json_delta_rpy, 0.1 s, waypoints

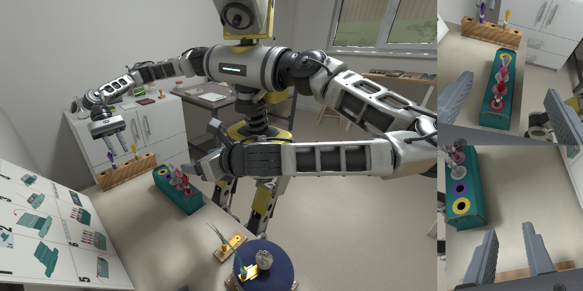R 448 -229 937, 1 67 -74, 100 -1 0, 28. L 349 106 1001, 1 -91 -42, -100 -2 0, 80. Base. Camera 601 463 1294, -58 -64 -50, -72 69 -4

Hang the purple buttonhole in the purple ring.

{"right": {"position": {"x": 23.6, "y": -95.7, "z": 2.6}, "rotation": {"roll": -0.5, "pitch": 0.2, "yaw": -0.3}}, "left": {"position": {"x": 0.0, "y": 0.4, "z": -0.7}}}
